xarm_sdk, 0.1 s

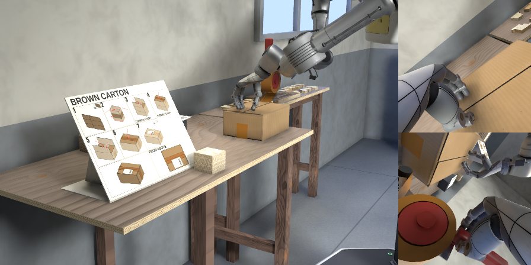R 403 -503 258, 83 -56 -1, 56 83 -8, 16, tips 16 33 134, 24 66 135, 7 65 135, -11 66 130. L 523 -238 121, 2 -2 -100, -82 57 -3, 34, tips 15 -27 133, 25 -78 135, 7 -77 135, -12 -79 131. Base. Camera 735 1703 485, -1 -97 -24, -100 1 0
right.set_servo_cartesian([403.4, -503.3, 258.3, -98.6, 85.4, -132.7])
right.set_gripper_position(132)
right.move_thumb(15.7, 33.3, 133.9)
right.move_index(24.4, 66.0, 135.2)
right.move_middle(6.7, 65.2, 135.2)
right.move_ring(-11.0, 65.5, 130.5)
left.set_servo_cartesian([523.4, -238.4, 120.6, -178.5, -0.2, -124.7])
left.set_gripper_position(279)
left.move_thumb(14.8, -27.4, 133.4)
left.move_index(24.5, -77.9, 135.0)
left.move_middle(6.8, -77.4, 135.0)
left.move_ring(-11.5, -79.4, 131.3)
base.move(0.0, 0.0, 0.0)

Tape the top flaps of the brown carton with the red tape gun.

right.set_servo_cartesian([370.7, -474.3, 251.3, -93.7, 84.8, -128.3])
right.set_gripper_position(11)
right.move_thumb(16.2, 61.2, 123.0)
right.move_index(22.8, 50.9, 129.5)
right.move_middle(6.1, 53.1, 130.1)
right.move_ring(-11.0, 64.6, 129.9)
left.set_servo_cartesian([523.2, -237.5, 115.8, -178.7, -0.2, -124.7])
left.set_gripper_position(311)
left.move_thumb(14.0, -24.5, 134.1)
left.move_middle(6.9, -77.7, 134.7)
left.move_ring(-11.5, -78.9, 131.8)
